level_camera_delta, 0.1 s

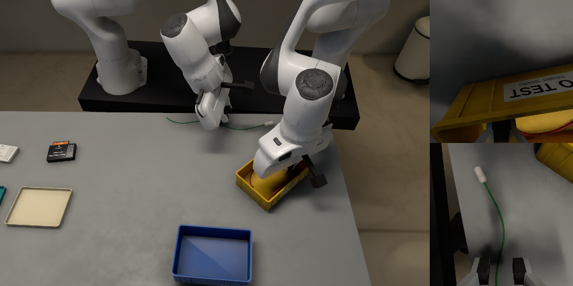R 26 670 632, 43 90 -10, -23 0 -97, 24. L 180 700 471, 0 100 1, -88 0 -48, 0. Camera 731, -1 79 62, 100 1 0

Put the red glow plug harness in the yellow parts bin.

R501503500500500499500 L499502499499501499500
